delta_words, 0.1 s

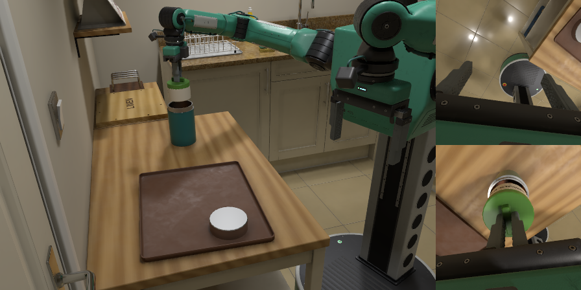R -161 406 1354, 0 100 0, 31 0 95, 11. L 243 315 607, 0 100 0, -57 0 82, 110. Base. Camera 661, -2 45 89, 100 4 0

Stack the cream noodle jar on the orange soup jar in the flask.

R down 16 close 11 L right 0 B500500500
